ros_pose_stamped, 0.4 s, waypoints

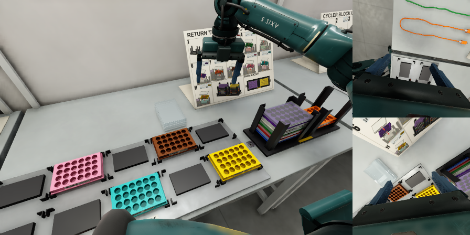R 522 -297 166, -1 0 -100, -38 -92 0, 104. L 290 436 164, -2 1 -100, 100 0 -2, 104. Base. Head -18 43. Camera 108 -26 439, 70 -23 -68, -31 -95 0
right_pose: {position: {x: 0.5222, y: -0.2968, z: 0.1663}, orientation: {x: -0.981, y: 0.194, z: 0.004, w: 0.001}}
right_gripper: {position: 0.1036}
left_pose: {position: {x: 0.2899, y: 0.4359, z: 0.1637}, orientation: {x: -0.706, y: -0.709, z: 0.001, w: 0.010}}
left_gripper: {position: 0.1038}
base: {forward: 0.0000, left: 0.0000, turn_left: 0.000}
head: {pan: -0.314, tilt: 0.749}

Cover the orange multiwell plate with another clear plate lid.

right_pose: {position: {x: 0.5825, y: -0.1564, z: 0.0958}, orientation: {x: -1.000, y: -0.025, z: -0.002, w: 0.002}}
left_pose: {position: {x: 0.2899, y: 0.4360, z: 0.1636}, orientation: {x: -0.706, y: -0.709, z: 0.002, w: 0.010}}
